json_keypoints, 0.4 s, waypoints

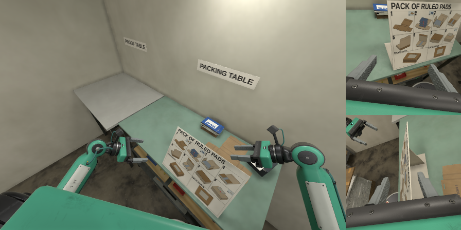R 455 -193 1243, 21 78 -59, 87 -42 -25, 60. L 429 238 1156, 42 -73 -54, -85 -52 4, 110. Base. Camera 135 18 1726, 71 15 -69, 21 -98 0
{"right": {"points": [430.2, -286.6, 1313.6, 420.3, -176.0, 1253.1, 490.0, -209.3, 1233.4]}, "left": {"points": [379.2, 325.6, 1220.8, 374.1, 204.2, 1158.7, 484.8, 272.1, 1152.9]}, "base": [0.0, 0.0, 0.000]}

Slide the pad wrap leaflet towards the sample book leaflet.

{"right": {"points": [388.6, -342.4, 1222.3, 383.4, -222.2, 1183.5, 442.1, -258.9, 1143.9]}, "left": {"points": [377.9, 324.7, 1221.5, 372.8, 203.3, 1159.3, 483.5, 271.2, 1153.5]}}
